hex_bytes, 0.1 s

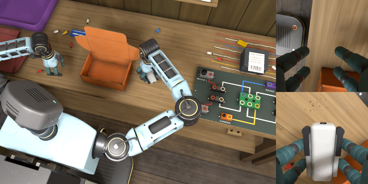R 16 1063 566, 1 100 0, -89 1 -45, 47, tips 18 -30 131, 19 33 131, -19 32 131, -19 -31 131. L -441 1054 598, 0 100 -1, 9 1 100, 38, tips 19 27 131, 19 -27 131, -19 -28 131, -19 27 131. Base. Camera 1181, -4 91 40, 100 4 0

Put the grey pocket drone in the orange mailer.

75492C8067FE80694CB6B800800800800800800800800800800800800800800800800800800A98800800800800800800800800800800800800800800800
